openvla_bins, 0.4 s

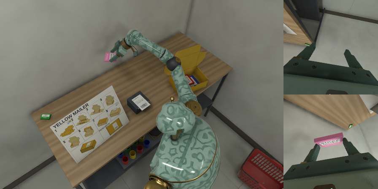R -191 -250 1327, -72 42 56, 0 80 -60, 75. L -597 508 1005, -42 -6 91, -82 45 -35, 94. Base. Camera 2057, 1 -60 -80

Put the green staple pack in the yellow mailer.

128 128 128 128 128 128 171 128 128 128 128 128 128 219 156 169 78
